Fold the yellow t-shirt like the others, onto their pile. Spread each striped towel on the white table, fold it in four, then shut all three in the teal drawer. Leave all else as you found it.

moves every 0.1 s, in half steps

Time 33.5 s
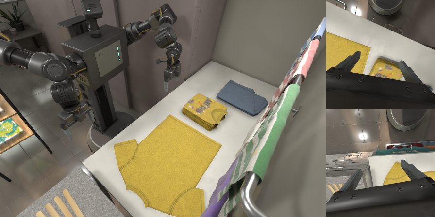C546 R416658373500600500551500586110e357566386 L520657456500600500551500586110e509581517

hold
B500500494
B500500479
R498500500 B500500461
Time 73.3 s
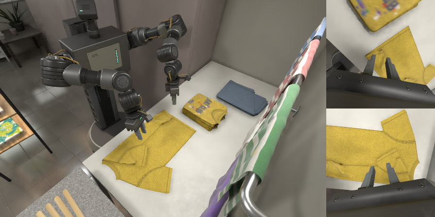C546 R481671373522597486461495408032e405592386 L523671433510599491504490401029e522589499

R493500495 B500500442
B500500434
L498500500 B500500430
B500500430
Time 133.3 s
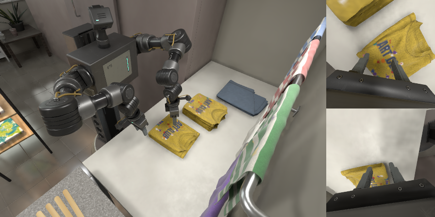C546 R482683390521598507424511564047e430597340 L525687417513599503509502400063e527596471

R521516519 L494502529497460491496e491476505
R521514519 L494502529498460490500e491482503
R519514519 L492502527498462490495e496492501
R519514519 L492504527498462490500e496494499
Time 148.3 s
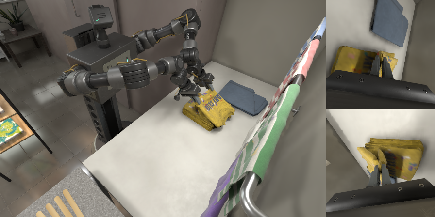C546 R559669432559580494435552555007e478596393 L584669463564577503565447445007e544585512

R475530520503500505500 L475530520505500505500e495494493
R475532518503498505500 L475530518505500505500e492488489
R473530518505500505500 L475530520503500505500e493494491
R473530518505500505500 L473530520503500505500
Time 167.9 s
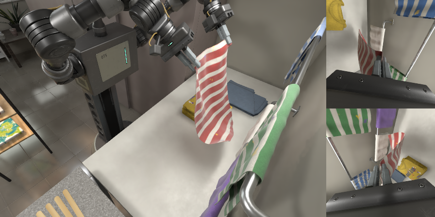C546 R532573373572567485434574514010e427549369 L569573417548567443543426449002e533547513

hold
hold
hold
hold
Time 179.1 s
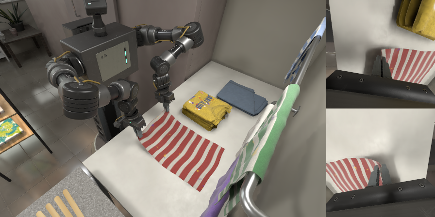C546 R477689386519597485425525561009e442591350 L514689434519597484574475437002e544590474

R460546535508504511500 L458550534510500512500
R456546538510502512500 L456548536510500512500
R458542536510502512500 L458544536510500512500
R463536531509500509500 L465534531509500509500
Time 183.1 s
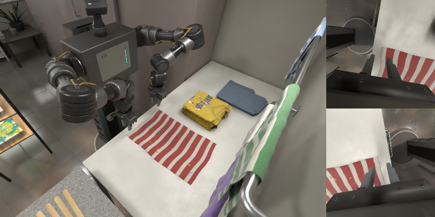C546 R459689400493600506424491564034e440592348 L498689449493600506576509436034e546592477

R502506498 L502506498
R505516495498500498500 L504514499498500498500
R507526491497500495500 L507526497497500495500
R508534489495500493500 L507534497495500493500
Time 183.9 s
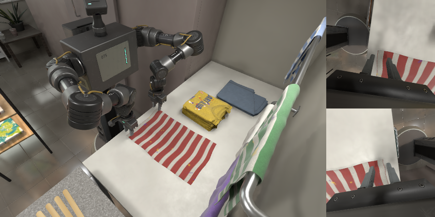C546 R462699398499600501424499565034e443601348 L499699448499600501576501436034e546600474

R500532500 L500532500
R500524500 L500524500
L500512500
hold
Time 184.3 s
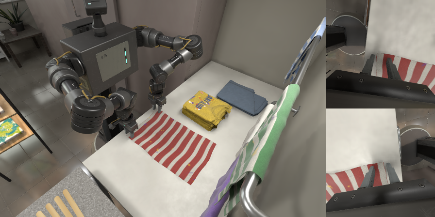C546 R462703398501600500424501565034e444605348 L499703448500600500577500436034e546604473

L500504500500500500497
hold
L500504500502500502497
Le498498500
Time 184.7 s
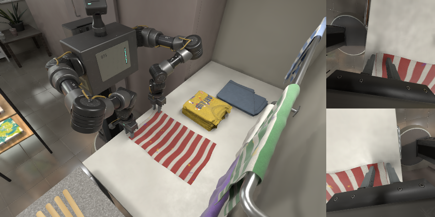C546 R462703398501600500424501565034e444605348 L499703448500600500576499436031e546604472

Re502498502
hold
hold
hold
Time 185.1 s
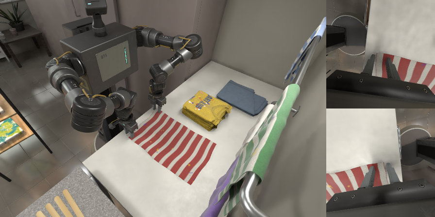C546 R462703398501600499424501565034e444604348 L500703448500600500577500436031e546603472

R502504498502500502494 L502504500500500500495
R505504497502500502489 L502504498500500500490
L505504497502500500490
R503504496502500500493 L503504496502500502496
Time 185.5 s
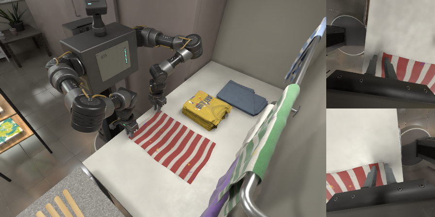C546 R462703398500600500424500565018e444604348 L500703448501600500577499436019e546603472

R505506497 L505504495
R505506495500500500496 L505504495500500502494
R505506495 L505504495
R505504495500500502493 L505504497500500500493
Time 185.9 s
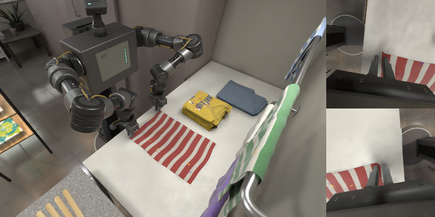C546 R463703397501600500424501564007e444604348 L501703447500600500577500436007e546603473

R507504493502500502493 L509504495500500500493
R507506491 L511504494
R505506493500500500500
L505504497502500500495
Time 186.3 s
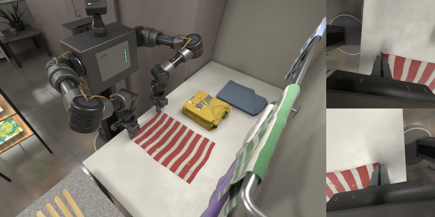C546 R464703396500600500423500564004e443604347 L502703446500600500576500436001e547603474

hold
hold
L502504500
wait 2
R500492498 L504490499
R500476498 L505474497
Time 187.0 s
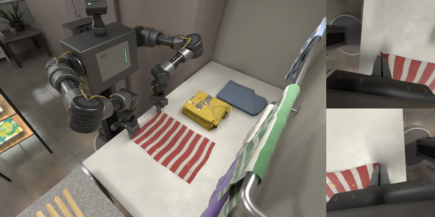C546 R464703396500600500423500564002e443604348 L502703446500600500576500436001e547603474

R502454500500500500495 L505454497
R500438502 L502438498
R498428502 L502430498
R498442502 L502442500
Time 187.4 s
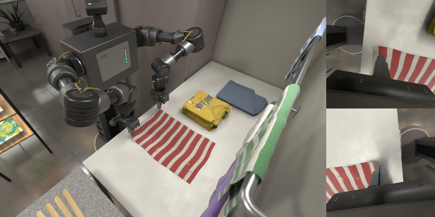C546 R464692396500600500423500564002e441595348 L503692445500600500576500436000e547594476

R500470500 L500470498
hold
hold
hold
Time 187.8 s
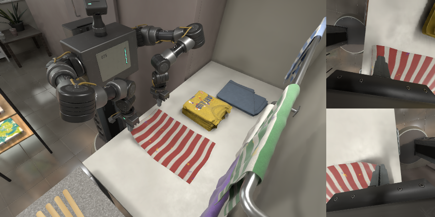C546 R464689396500600500423500564002e439591348 L503688445500600500576500436000e546591477

L500500502
L498502502500500500510
L498508502500500500509
R500500500 L497514504500500500526
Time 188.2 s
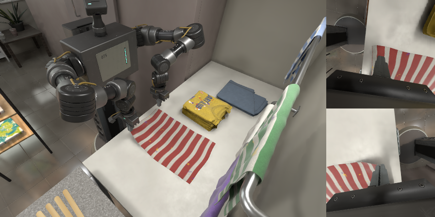C546 R464689396500600500423500564002e439591348 L503689445500600500576500436003e546591477

L495522507
L493528509498500500535
L493532509
L495532507500500500516
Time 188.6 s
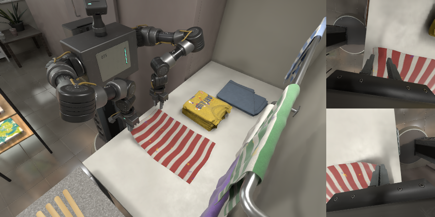C546 R464689396500600500423500564002e439591348 L502694446500600500576500436042e547596476

L495532505
L495532503
L497532504
L498530502
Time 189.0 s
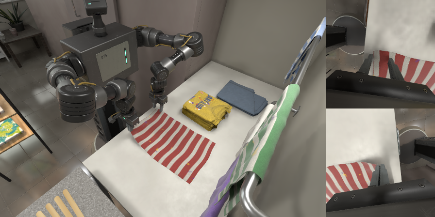C546 R464689396500600500423500564002e439591348 L501700447500600500576500436043e547602474

L500524500
L500516500
L500508500
hold
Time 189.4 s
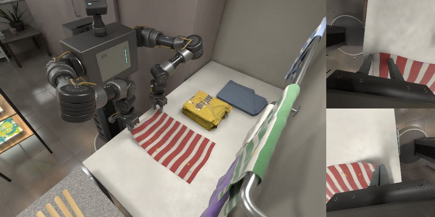C546 R464689396500600500423500564002e439591348 L501703447500600500576500436043e547605474

hold
L502504498500500500495
L502504498500500500490
L505504497
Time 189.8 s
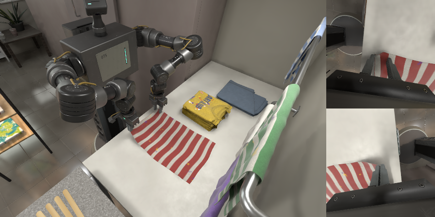C546 R464689396500600500423500564002e439591348 L501703447500600500576500436034e547605473

L505504497500500500493
L507504497
L507504497500500500496
L507504495
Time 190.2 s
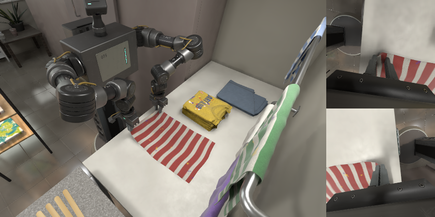C546 R464689396500600500423500564002e439591348 L502703446500600500576500436023e547605474

L507504495500500500494
L507504495
L507504497500500500495
L507504497
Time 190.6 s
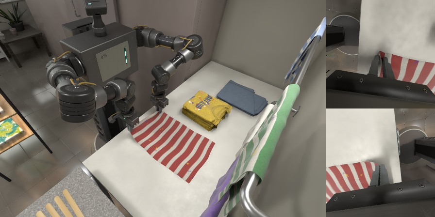C546 R464689396500600500423500564002e439591348 L503703445500600500576500436012e547605474

L505504497500500500494
L507504495500500500494
L507504495
L507504495
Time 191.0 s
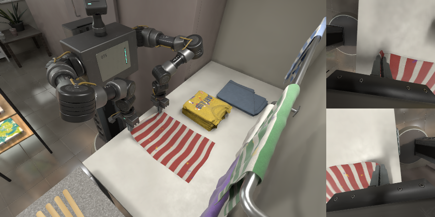C546 R464689396500600500423500564002e439591348 L504703444501600500576499435004e547605474

hold
hold
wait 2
L502492500
R500498500 L502478500
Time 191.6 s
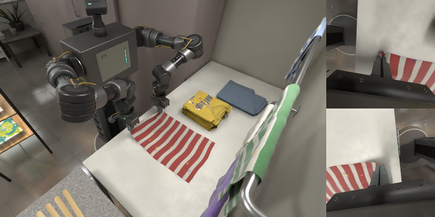C546 R464689396500600500423500564002e439591348 L504703444501600500576500435003e548604475

R500496500 L502458500500500500495e499458508
R498492502 L500446502e498446512
R497488504 L498438502
R497486504 L498438502
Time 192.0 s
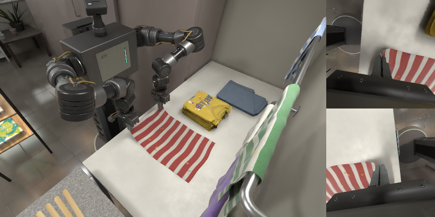C546 R464687396500600500423500564002e439590348 L504692444501600500576499436002e547595476

R500480502 L500436500
R500472502 L500438500
R498458502 L498438500
R495446503 L498438502
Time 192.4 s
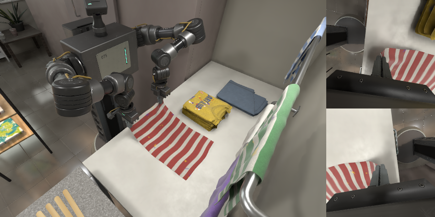C546 R464681396500600500423500564002e437586349 L504680444501600500576499435002e546586480

R498432502 L497436504
R498426502 L497440504
R498434502 L497450504e493458521
R498448502 L498464502e492466515
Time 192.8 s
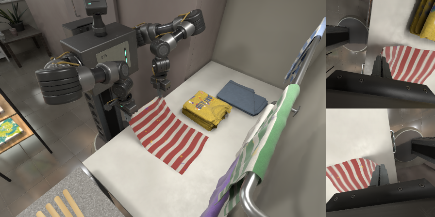C546 R463667397500600500423500564002e432576350 L504669445501600500576499436002e544577484

R498472502 L498480500
R500488500
hold
hold
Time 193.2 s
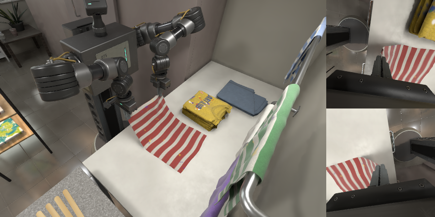C546 R463665397500600500423500564002e430573350 L504667445501600500576500436002e543574485

hold
hold
hold
R500488502 L500488502
R500474502 L500474502
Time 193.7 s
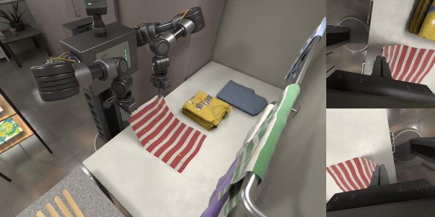C546 R463664397500600500423500564002e430572351 L504667445501600500576500436002e543574485

R498456502e478464511 L498456502
R495444503e470456512 L495446503
R495436503 L495440503
R497436504 L495438503
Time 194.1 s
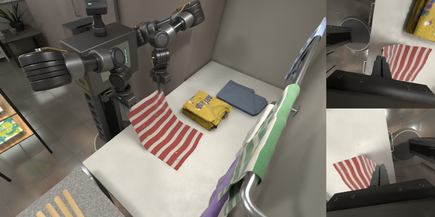C546 R463654397500600500423500564002e425565353 L503657445501600500576499436002e542567489

R497438504 L498438502
R499440504 L498442502
R497448504 L498452502
R498462502 L497464504
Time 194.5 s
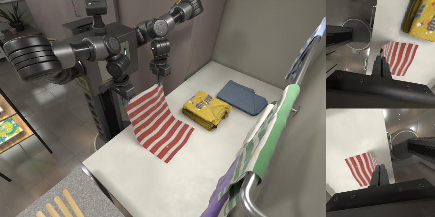C546 R462643398500600500423500564002e419558355 L503646446501600500576499435002e539560494

R498478500 L500480502
hold
hold
hold
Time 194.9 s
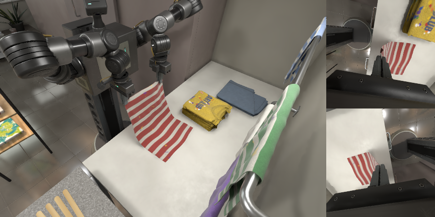C546 R462640398500600500423500564002e418557356 L503644446501600500577500436002e538559495

hold
hold
hold
hold
R493490495 L493488495
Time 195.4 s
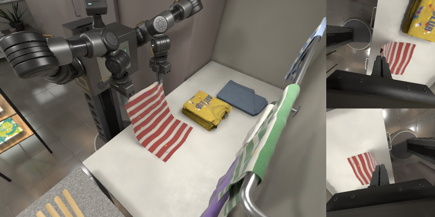C546 R462640398500600500423500564002e418557356 L503644446501600500576500436002e538559495

R485478492 L485476490
R480470487 L480470487
R482476485 L480476487
R494496485e484496498 L492496489e489492492
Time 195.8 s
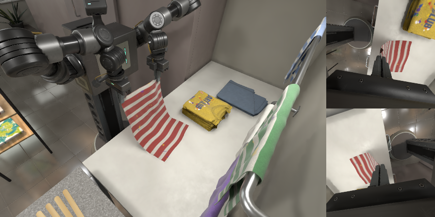C546 R459635395500600500423500564002e412555355 L499639443501600500576499436002e535556494

R508520487 L503520490
R520538487 L515540492500500502500
R526548486 L520548491
R524548485 L518548491
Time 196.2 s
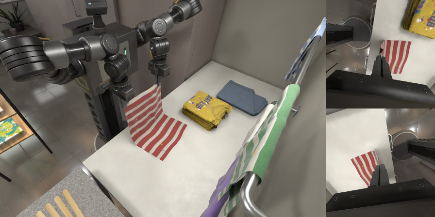C546 R463643393500600500423500564002e415558353 L502646442500600500576500436002e537559491

R520546487 L516546490
R518542489 L513544492
R518542489 L515542492
R518534491 L513534494
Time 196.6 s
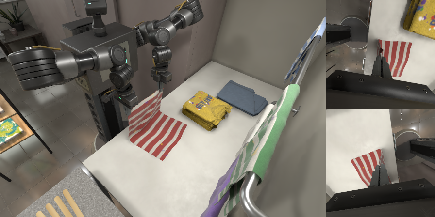C546 R466651390500600500423500564002e421564351 L505655440500600500576500435002e540566488

R513526492 L511526496
R507514497 L507514497
hold
hold
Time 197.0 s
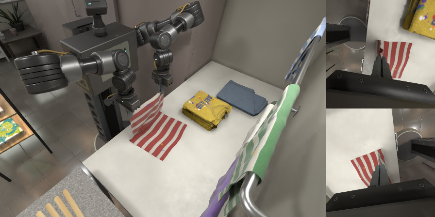C546 R468654390500600500423500564002e423567350 L506657439500600500576500435002e541568487

hold
hold
hold
hold
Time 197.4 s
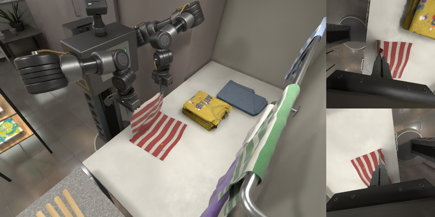C546 R468654390500600500423500564002e423567350 L506657439500600500576500435002e541568487

hold
hold
hold
hold
R500500498
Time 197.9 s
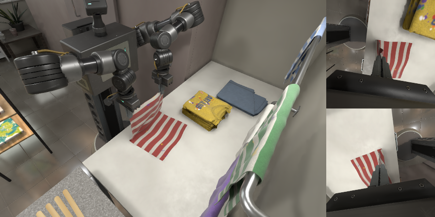C546 R468654390500600500423500564002e423567350 L506657439500600500576500435002e541568487

R507506495 L505506497
R516514488500498500500 L511512492500498500500
R527524482 L520522487
R536532475500496500500e522518499 L527528482500496500500e503516490
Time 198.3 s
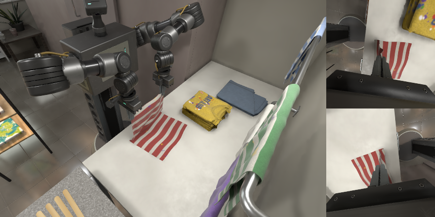C546 R470656388500600500423500564002e425569350 L508659438500600500577500436002e542570486

R538536473500496500500 L529532480500496500500
R538536473500496500500 L527532480500496500500
R538536475498496498500 L527534482500496500500
R538538475498496498500 L527534482500496500500
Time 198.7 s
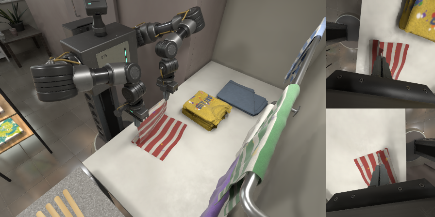C546 R478663383500600500421500562002e430574350 L513666434500600500579500438002e543575484

R538540475500496498500 L529536480498494500500
R536538477500496500500 L529534480
R534538477500496500500 L529536482500496498500
R536538477498496500500 L529536480500496498500
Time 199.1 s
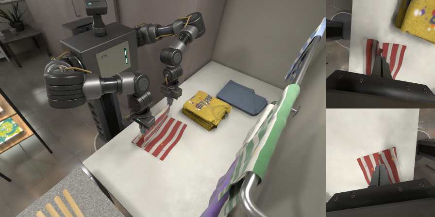C546 R485671378500600500419500559002e435580350 L519673430500600500580500440002e545580481

R536542475500496500500 L529538482500496500500
R536542475500496500500 L529536480498496500500
R534542477500496498500 L529538482500496500500
R534542479498496498500 L529538482500496500500
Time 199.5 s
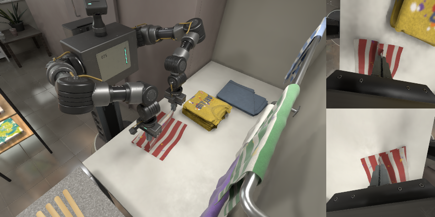C546 R492679373500600500418499557002e440586350 L525680427500600500582500443002e546586479

R532544478498496500500 L527540482500496500500
R532544478500496500500e528526512 L527540482
R531546480 L527542482498496500500
R529546482500498498500 L525544482e498526486
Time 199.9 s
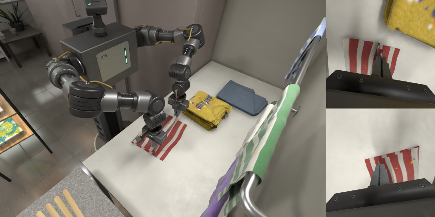C546 R499688369499600500417499555002e446592352 L530688423500600500583500444002e546593477

R525548483 L524546485
R523548483 L520546485
R518542487 L518540489
R514532490 L514530490
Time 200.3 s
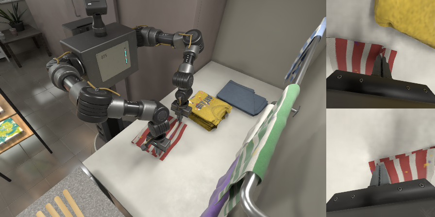C546 R503697366500600501416500555002e450599354 L534697420500600500583500445002e546599474

R507518495
hold
hold
L500500500
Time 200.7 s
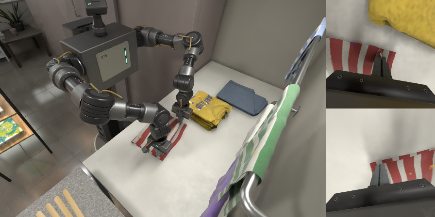C546 R504699366500600500416500555002e450601354 L535699420500600499584500445002e546600473

hold
hold
hold
R495488503 L495490503
